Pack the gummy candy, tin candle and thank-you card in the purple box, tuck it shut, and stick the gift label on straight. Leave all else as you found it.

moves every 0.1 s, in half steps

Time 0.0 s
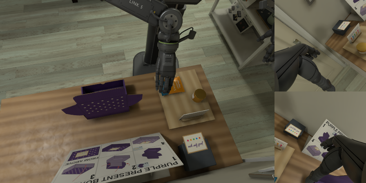C565 R530635325500600500499500400081t513490603i518589604m503590605r489590602l476588586e463579384 L627633359500600500501500600081t513510603i518411604m503410605r489410602l476412586e681601435

R498498501 L499498503
R497494502 L498492501
R498480504e502482499 L498478501e499478498
R498462504e500464500 L497460502e499460498
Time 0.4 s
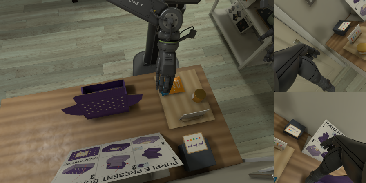C565 R530633325500600500499500400081t513490603i518589604m503590605r489590602l476588586e463578384 L628631358500600500501500600081t513510603i518411604m503410605r489410602l476412586e681600435

R499448503e502452499 L498450504e499450498
R499450503e502452499 L498450504e499450498
R498460501e501460497 L498462504e499456498
hold
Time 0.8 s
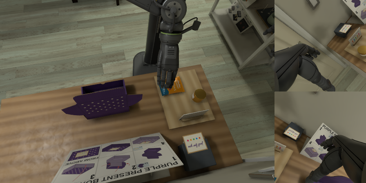C565 R530625325500600500499500400081t513490603i518589604m503590605r489590602l476588586e463570384 L627623359500600500501500600081t513510603i518411604m503410605r489410602l476412586e681592435

L498492501
hold
hold
R498498504
hold
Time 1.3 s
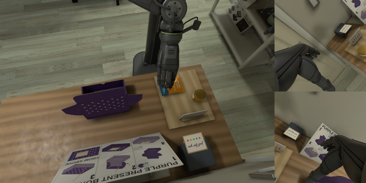C565 R530625325500600500499500400081t513490603i518589604m503590605r489590602l476588586e463569384 L627623358500600500501500600081t513510603i518411604m503410605r489410602l476412586e681590435

L498498504 B500499500
B500492500
B501481500
B502468500
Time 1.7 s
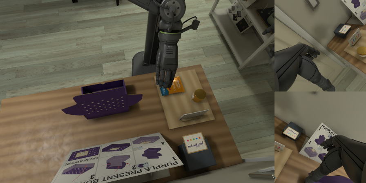C565 R528625325499600500499500400081t513490603i518589604m503590605r489590602l476588586e459569384 L625623359499600500501500600081t513510603i518411604m503410605r489410602l476412586e677590435

B503458500
B503449499
B504442499
B504437500
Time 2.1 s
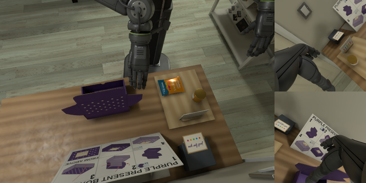C565 R504625323500600500499500400081t513490603i518589604m503590605r489590602l476588586e438569383 L602623357500600500501500600081t513510603i518411604m503410605r489410602l476412586e656590433

B504435500
B503436499
B503439499
B503444500
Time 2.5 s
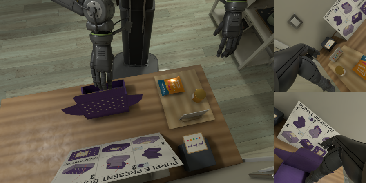C565 R477625322500600500499500400081t513490603i518589604m503590605r489590602l476588586e411569382 L574623356500600500501500600081t513510603i518411604m503410605r489410602l476412586e628590432

B503451500
B503460500
B502471500
B501483500
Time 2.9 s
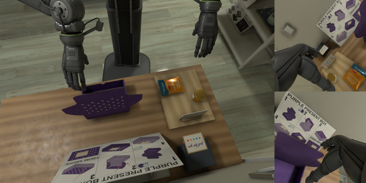C565 R458625321500600500499500400081t513490603i518589604m503590605r489590602l476588586e393569381 L556623355500600500501500600081t513510603i518411604m503410605r489410602l476412586e611590431

hold
hold
hold
hold
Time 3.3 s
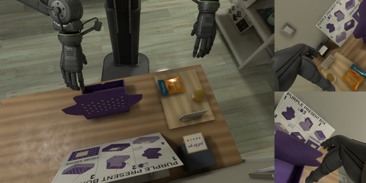C565 R458625321500600500499500400081t513490603i518589604m503590605r489590602l476588586e391569381 L556623355500600500501500600081t513510603i518411604m503410605r489410602l476412586e609590431

hold
hold
hold
hold
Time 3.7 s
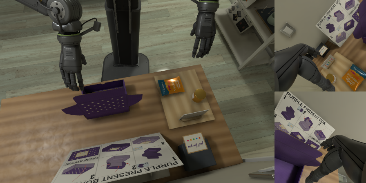C565 R457625321500600500499500400081t513490603i518589604m503590605r489590602l476588586e391569381 L555623355500600500501500600081t513510603i518411604m503410605r489410602l476412586e609590431

hold
hold
hold
hold
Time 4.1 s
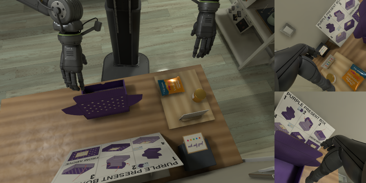C565 R458625321500600500499500400081t513490603i518589604m503590605r489590602l476588586e391569381 L555623355500600500501500600081t513510603i518411604m503410605r489410602l476412586e609590431

Li500499500
Lt500505498i500494497m500497498r500499500
Lt500512494i500489494m500490495r500494497l500497498
Lt498516490i500482488m500484490r500488493l499492495
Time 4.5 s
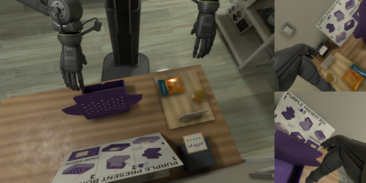C565 R458625321500600500499500400081t513490603i518589604m503590605r489590602l476588586e391569381 L555623355500600500501500600081t513518600i518405602m503404602r489406601l476411585e609590431

Lt500516487i500481486m500483488r500486491l498486488
Lt500510491i500489490m500489491r500486489l498486486
Lt501505495i500495495m500494495r500491493
Lr500494495l499495494
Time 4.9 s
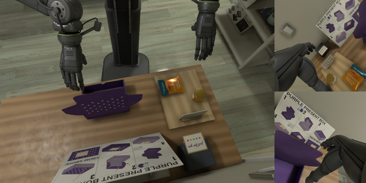C565 R458625321500600500499500400081t513490603i518589604m503590605r489590602l476588586e391569381 L555623355500600500501500600081t513531590i518390590m503390591r489391590l475397573e609590431

Ll499497497
R485502506500496500500 L497514502500498500500
R449512513500486500500 L493550500500494500500l500499499
R413522521500476500500 L489586498500490500500
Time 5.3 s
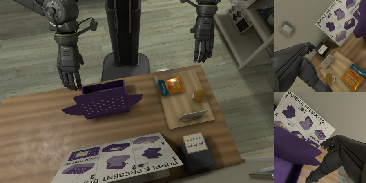C565 R453626322500600500504500400081t513490603i518589604m503590605r489590602l476588586e388570382 L555628354500600501499499600081t513531589i518390590m503390591r489389588l474395569e609591431

R390528524499470498500 L486608497500488500500e497512478
R387532522499468498500e408538571 L483612497499488498500e495518472
R392540519500468500500 L486614497499488498500e496520462
R398548514500470500500 L488616496500488500500
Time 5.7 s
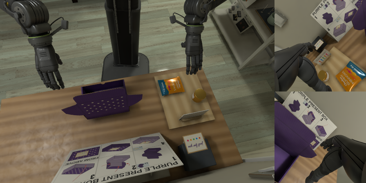C565 R434632326500600499523499403081t513490603i518589604m503590605r489590602l476588586e371577394 L553648353501600501491499600081t513531589i518390590m503390591r489389588l474394569e608593427

R404560508501470502500 L488616496498488501500
R406566504500470500500 L488616496498488501500
R406572501500468500500e474532533 L488616496497488499500e481530440
R408574500500468500500e472540536 L488616496500488500500e476542437
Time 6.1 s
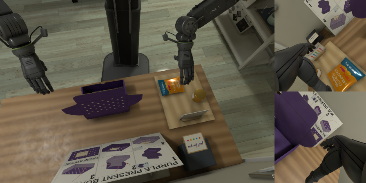C565 R417644326500600500541500409081t513490603i518589604m503590605r489590602l476588586e362585404 L551669352500600500484500599081t513531589i518390590m503390591r489389588l474394569e606596417

R410574499500470500500 L488616496500486500500e472542434
R420564499500474500500 L489600498498488501500
R448540499 L493564500
R477516501498492501500
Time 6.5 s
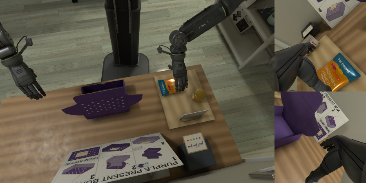C565 R405655325501600500553500415081t513490603i518589604m503590605r489590602l476588586e359591408 L549685351500600500478500598081t513531589i518390590m503390591r489389588l474394569e602603408

hold
hold
hold
hold
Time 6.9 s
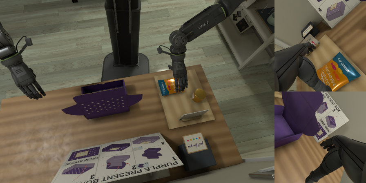C565 R405655325500600500554500416081t513490603i518589604m503590605r489590602l476588586e359591409 L549685352500600500478500598081t513531589i518390590m503390591r489389588l474394569e602603407

R501500502
hold
R502498503
hold
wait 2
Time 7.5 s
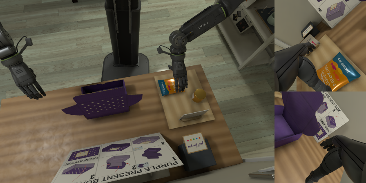C565 R405655325500600500554500416081t513490603i518589604m503590605r489590602l476588586e359591409 L549685352500600500478500598081t513531589i518390590m503390591r489389588l474394569e602603407

L500532500
L500562500t500498502i500503502m500503502r500503503l501502503
L501580502t500492507i500509507m500508507r500509507l502507508
L501574502t500489508i500509507m500509507r500509507
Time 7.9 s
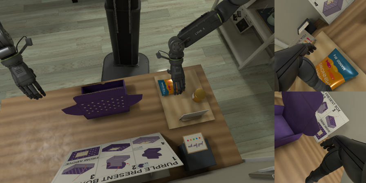C565 R405655325500600500554500416081t513490603i518589604m503590605r489590602l476588586e359591409 L549695351500600500478500598081t513527593i518396594m503394595r489394593l475399574e600607405

L501558504t500496504i500501501m500500499r500505503l501504504
L501542504t500504497i500501501m500502501r500502501e485518481
L499524503t500501500i500504503m500504503r500503502l500503503
Lt500499500m500504504
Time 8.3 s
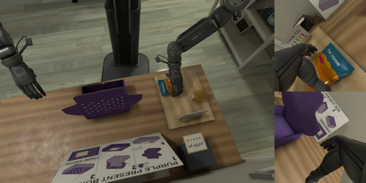C565 R405655325500600500554500416081t513490603i518589604m503590605r489590602l476588586e359591409 L549702351500600500478500598081t513525595i518399597m503399598r489399596l476402578e597611402

Lt500497502m500504503
Lt500496503i500504503m500505503r500504503l500504503
Lt500490506i500509505m500510506r500509505l500508506
Lt500489506i500513506m500512505r500513505l500510507
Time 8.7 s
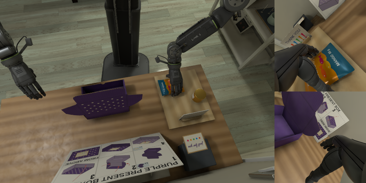C565 R405655325500600500554500416081t513490603i518589604m503590605r489590602l476588586e359591409 L549702351500600500478500598081t513518600i518407602m503406603r489406600l476409583e597611401

Lt500490505i500515504m500513503r500513503l501510506
Lt500493503i500511502m500512501r500510501l501509505
Lt500491502i500509500m500512500r500511500l501506503
Lt500488501i500510500m500512500r500513500
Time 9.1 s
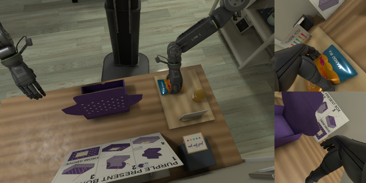C565 R405655325500600500554500416081t513490603i518589604m503590605r489590602l476588586e359591409 L549702351500600500478500598074t513507604i517421605m503422605r490421602l477419589e597611401

Lt500491501i500506500m500510500r500511500l500506503
Lt500490500i500506500m500505500r500506500l500509502
Lt500490501i500501500m500501500r500504500l500504502
Lt500493501i500504500m500501500r500505500l500506500
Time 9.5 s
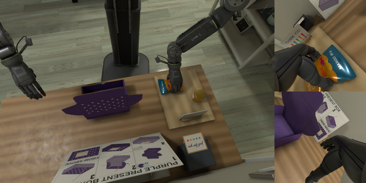C565 R405655325500600500554500416081t513490603i518589604m503590605r489590602l476588586e359591409 L549702351500600500478500598059t513499604i517426605m503428605r490428602l477426592e597611401

Lt500489501i500507501m500503500r500506500l500506500
Lt500487500i500509500m500504499
hold
Lt500489499i500507499m500504499r500504500l500502500
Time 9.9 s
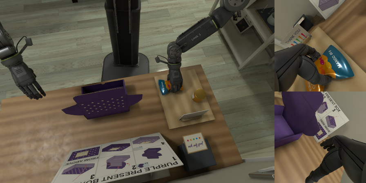C565 R405655325500600500554500416081t513490603i518589604m503590605r489590602l476588586e359591409 L549702351500600500478500598046t513491605i517433605m503432604r489432602l477432592e597611401

Lt500490499i500507499m500505500r500506500l500504500
Lt500493499m500505500r500507500l500505500
Lt500496500m500504501r500507500l500506500
Lm500503501r500507500l500505500
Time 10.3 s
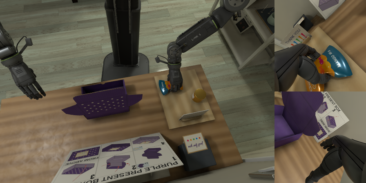C565 R405655325500600500554500416081t513490603i518589604m503590605r489590602l476588586e359591409 L549702351500600500478500598038t513487604i517437605m503437605r489438602l477438592e597611401

Lt500499500i500503500l500504500
Lm500502500r500504500
L501498504r500504500l500502500
Lt499498500
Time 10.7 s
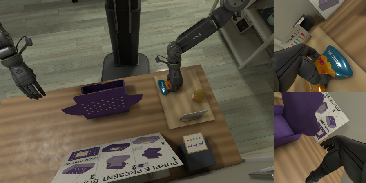C565 R405655325500600500554500416081t513490603i518589604m503590605r489590602l476588586e359591409 L549702352500600500478500598038t513489605i517438605m503439605r489442603l477441592e597611401

hold
L501498502t499498500
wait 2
L489466505499516498500e511492516
L478434507498532497500e523476530
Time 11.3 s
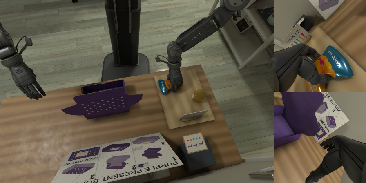C565 R405655325500600500554500416081t513490603i518589604m503590605r489590602l476588586e359591409 L549701352500600500480500598039t513490605i517438605m503439605r489443603l477442592e598611402

L468412510498544497500i500501501
L465410509498546497500
L456418506498546497500
L448430502498546497500m500501500l500501500
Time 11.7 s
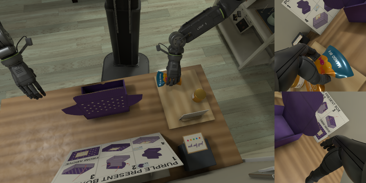C565 R405655326500600500554500416081t513490603i518589604m503590605r489590602l476588586e359591409 L543686353502600498507502600039t513490605i517437606m503439605r489443603l477442592e602605408

L436446495498546497500
L426460490498546497500r500502499
L418474486498546497500i500502499l500501500e469484444
L409484485498546497500e458486432
